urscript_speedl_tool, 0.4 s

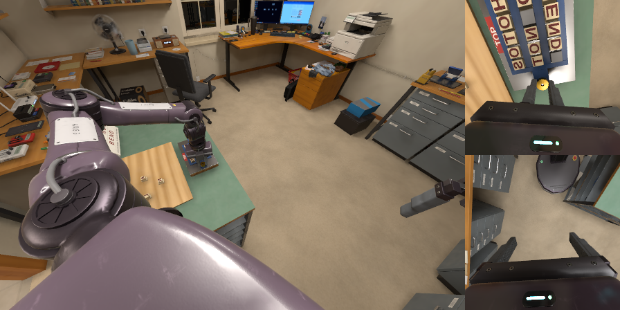R 370 281 69, 0 100 0, -82 0 58, 110. L -146 606 455, 0 100 0, 98 0 20, 23. Base. Head 35 50. Camera 661, 0 77 64, 100 0 0

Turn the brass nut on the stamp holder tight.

speedl(in_tool([0.000, 0.000, 0.000, 0.00, 0.00, 0.00]), a=5) # right
rq_move(0) # right
speedl(in_tool([0.000, 0.000, 0.000, 0.00, 0.00, 2.03]), a=5) # left
rq_move(231) # left
set_base([0.000, 0.000, 0.000])
set_head([0.00, 0.00])
